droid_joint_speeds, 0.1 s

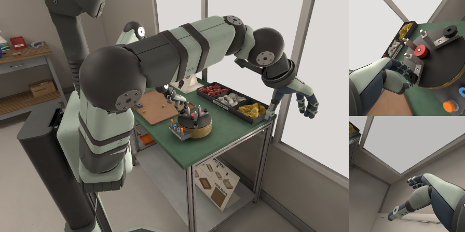R joints 168 24 26 92 45 -36 -29, 525 -248 458, 0 0 -100, 100 0 0, 81, tips 13 -10 103, 18 89 104, 3 89 105, -11 90 102. L joints 146 33 -28 125 -11 23 -32, 419 410 107, 0 0 -100, -97 -23 0, 10, tips 4 -29 102, 21 -54 105, 5 -50 104, -8 -36 46. Torso joints 797. Base. Camera 180 -625 762, 16 83 -54, 97 -23 -7

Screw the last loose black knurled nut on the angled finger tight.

[0.00, 0.00, 0.00, 0.00, 0.00, 0.00, 0.00, 0.00, 0.000, 0.000, 0.000, 0.000, 0.000, 0.000, 0.000, 0.000, 0.000, 0.000, 0.000, 0.000, 0.00, 0.00, 0.00, 0.00, 0.00, 0.00, 0.00, 0.79, -0.003, 0.022, -0.003, 0.000, 0.000, 0.000, 0.000, 0.000, 0.000, 0.000, 0.000, 0.000, 0.000, 0.000, 0.000, 0.00]
